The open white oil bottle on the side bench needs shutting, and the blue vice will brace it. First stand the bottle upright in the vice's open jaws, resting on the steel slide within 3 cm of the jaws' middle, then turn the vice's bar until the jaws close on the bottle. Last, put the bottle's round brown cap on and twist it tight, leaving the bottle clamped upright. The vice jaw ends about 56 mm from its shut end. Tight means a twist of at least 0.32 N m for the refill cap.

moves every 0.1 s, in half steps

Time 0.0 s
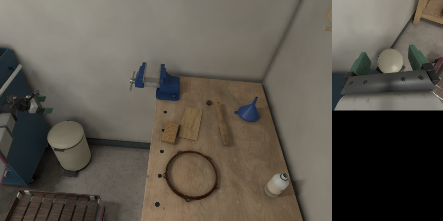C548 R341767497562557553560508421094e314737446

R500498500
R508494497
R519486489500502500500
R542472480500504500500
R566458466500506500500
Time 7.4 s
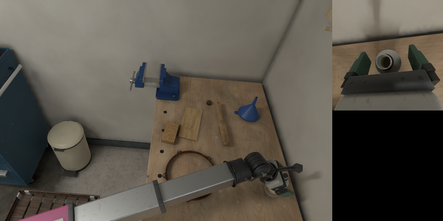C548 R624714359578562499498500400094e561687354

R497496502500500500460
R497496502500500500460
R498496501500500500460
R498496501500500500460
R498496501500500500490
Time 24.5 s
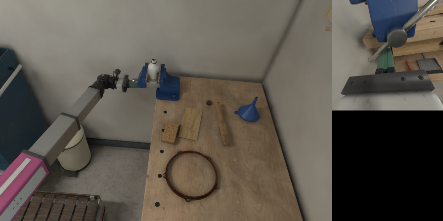C548 R471735515600500492492500400000e413734494

R503468541
R503460534
R502456525
R501450516
R501448509
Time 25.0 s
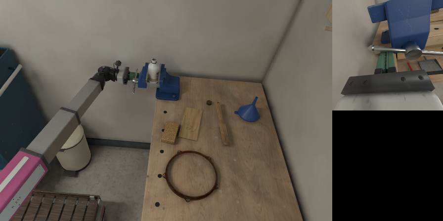C548 R472726521600500492492500400001e414726501

R499450503
R499460496
R499474496
hold
R499492498
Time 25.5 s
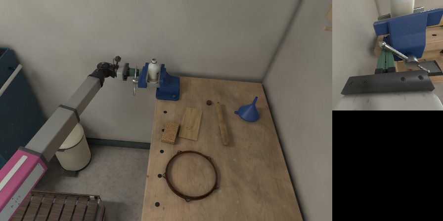C548 R472720521600500493493500400000e414720500

hold
R497496499
R485500503
R471504503501500502500
R451492494508494509500
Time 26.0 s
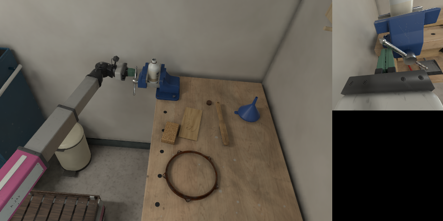C548 R468720521600501493493501400000e412720501

R446474483519486518500
R455440465530480531500
R473412448537476541500
R487398437538476549500
R498400432535480553500
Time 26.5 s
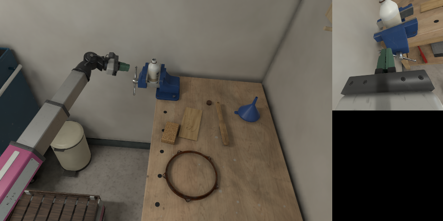C548 R460701509593533516506529405000e405693481

R523412427531488554500
R549428422527496552500
R574450420520502549500
R589468421517508547500
R600478426514512543500
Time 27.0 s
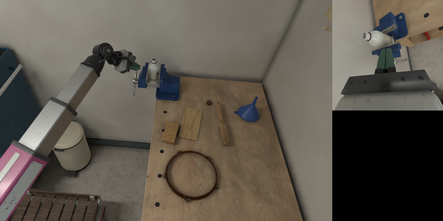C548 R476687488571565526488548413000e426664457

R604484433510514541540
R611490443508514541540
R617498456506516542535
R622508470502516539500
R623514483501516538500
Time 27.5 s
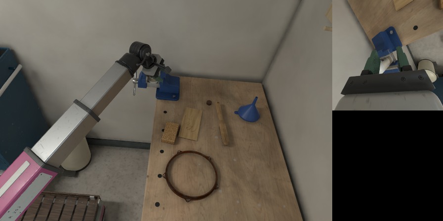C548 R507687476547585523459543420043e464653447

R623522497497514535500
R623526507496514534500
R621528513494514530500
R623528515493516529500
R623530515490516528500
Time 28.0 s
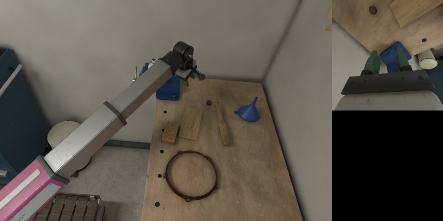C548 R539694478522596514439525425043e505654454

R621532513489516527500
R613546514488514525500
R601562512487514523500
R582576508488510518500
R561580505492508513500
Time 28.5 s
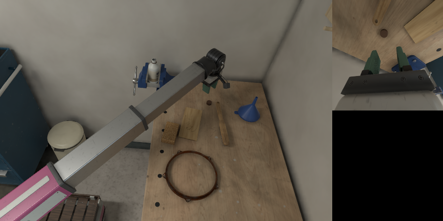C548 R566710480503600502427504431043e542664464

R535564506497504509500
R519540504500502507500
R506516501
hold
hold
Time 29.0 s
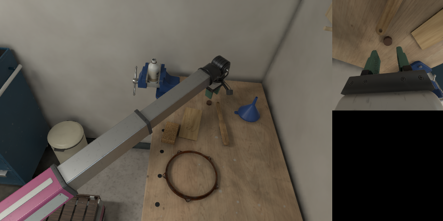C548 R569718481499600502426500433043e550673465

hold
hold
hold
R498496501
hold
R497496502
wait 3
R499506498500502500500
R499520498
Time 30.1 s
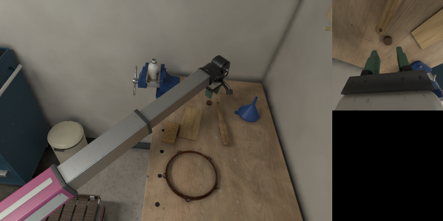C548 R569719481499600502426500433043e550674465

R499540498
R499556498
R499556498
R497546499
R497532499
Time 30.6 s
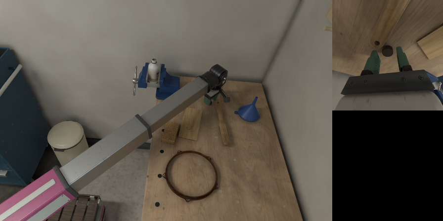C548 R569732481499600502426500433043e550686464

R498520501
hold
R498500501
R497496499500500500460
R499496498500500500460
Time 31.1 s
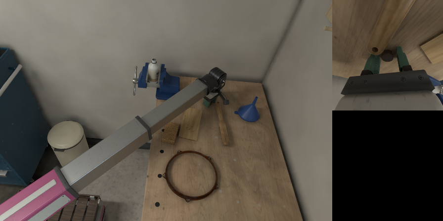C548 R569735481499600502426500433043e549689464

R500496500500500500460
R498498501500500500473
hold
hold
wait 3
R496484501499496498500
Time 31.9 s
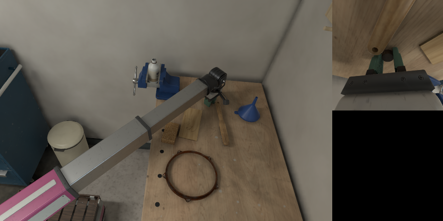C548 R569735480498600502426500433027e550689464

R492466503499490498500
R484434506495478496500
R477408506494470494500
R465390509493462493500
R454382514493456490500
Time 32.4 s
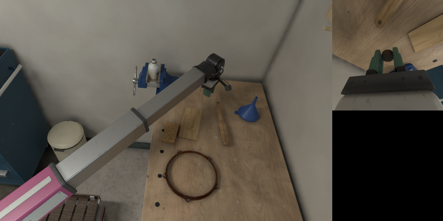C548 R564714482503600497445500417027e544673467

R437388520494450487500
R423398525494448487500
R406416529495448489500
R397432533497448488500
R389442535498448487500
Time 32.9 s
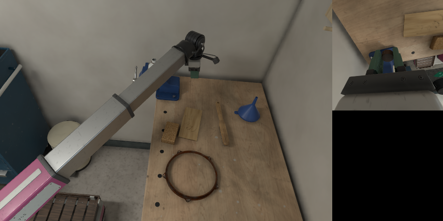C548 R542692489516599498488500401027e519651473

R386450538498450487500
R382452540501450487500
R382454540502450489500
R381462538502452489500
R380468539502456489500
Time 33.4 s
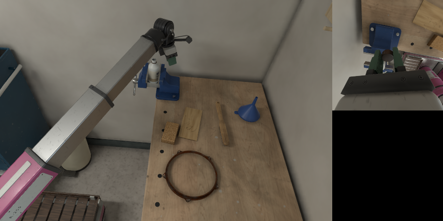C548 R512681499526596508532499405027e487642477

R386480538503464491500
R400492533506472494500
R427498524505480497500
R453500517502488499500
R478498507
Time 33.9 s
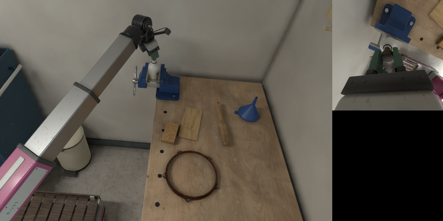C548 R492680506527595516550500413027e465642479

R492498503
R498498501500500500500
R500498500
R500500500
R500508500
R503518501
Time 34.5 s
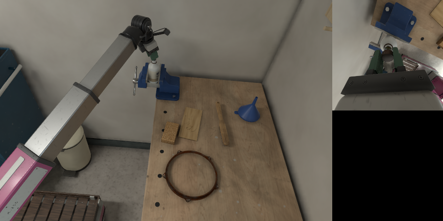C548 R492681506527595516550500413027e464642479

R503522501
R501520502
R505512504
R509504506
R508500504496500508500
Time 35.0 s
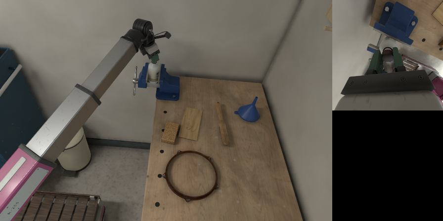C548 R493685507526595515550500414027e466646479

R505500504491500516500
R504502502487500523500
R504504502485500524500
R501504502485500524500
R500504500487500523500
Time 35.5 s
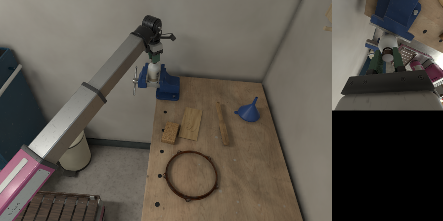C548 R493686507506600503550500414027e475645485

R499504498488500518500
R497502499492500513500
R497502499
hold
hold
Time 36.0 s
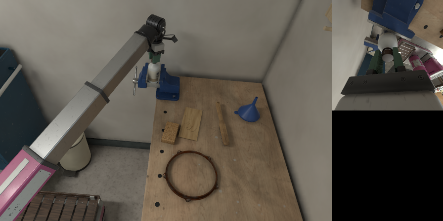C548 R493686507498600499550500414027e479645488

R498500501498546501500
R498500501501592502500
R498500501501616502500
R499500503501618502500
R499500503501618502500
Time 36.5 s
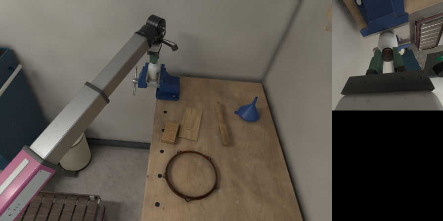C548 R493687507498600500470500405027e479645487

R499500503501618502500
R501500504503618501500
R501500504502618499500
R501500504502618499500
R501500504503618501500
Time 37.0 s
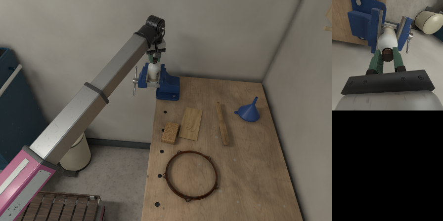C548 R493687506499600501403500478027e479645487

R502500506502618499500
R503500505502618499500
R503500505503618498500
R503500505503618498500
R505500504502618499500
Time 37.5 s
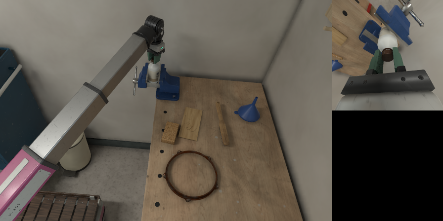C548 R493687507501600501432500573027e478646487

R505500504502618499500
R504500502501618497500
R504502502501618497500
R506502501502618499500
R506502501502618499500
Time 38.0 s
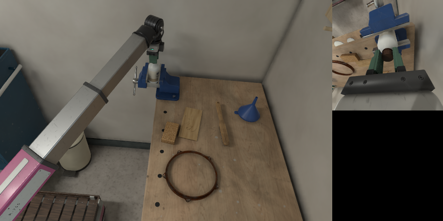C548 R493687507501600499529501596027e477646488

R504502499501618497500
R504502499501618497500
R504502499502618499500
R503500498502612499500
R502500499499576498500
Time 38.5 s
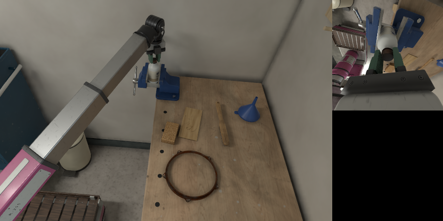C548 R493687507500600498593500537027e478646488

hold
hold
R502500503502504499500
R502500503502504499533
hold
hold
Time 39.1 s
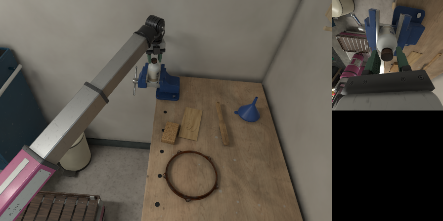C548 R494687507500600497597500524056e478646488

hold
R497496499502502499500
R497486502506502498500
R497472502514500496500
R496450498523500487500
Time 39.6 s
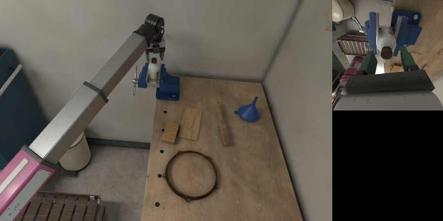C548 R493684507503600504597496523060e478644487

R492436491528500481500
R482442476535500477500
R473458463538500475500
R466470453541500471500
R465474454541500471500
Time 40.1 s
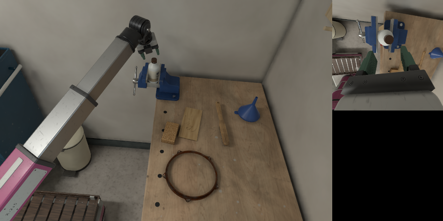C548 R488672499525590535593468517060e463637466

R466474453537500473500
R471476459533500478500
R478482471525500483500
R485486481517500489500
R492492491508500494500
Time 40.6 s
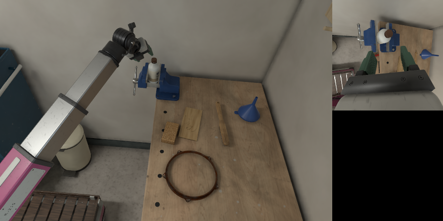C548 R482668490538575554587451507060e450641446

hold
hold
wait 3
R500500500
hold
hold
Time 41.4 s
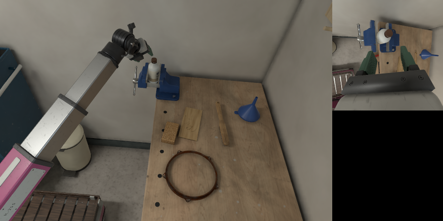C548 R482668490538574555587450507060e449642445

hold
hold
hold
hold
hold
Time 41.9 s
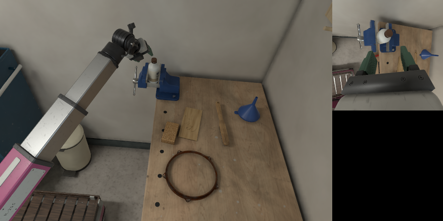C548 R482668490538574555587450507060e449642445

hold
hold
hold
hold
hold
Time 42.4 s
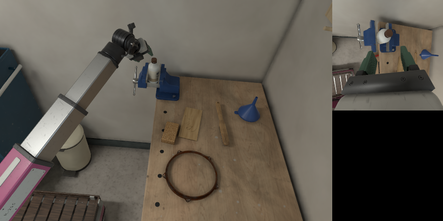C548 R482668490538574555587450507060e449642445

done
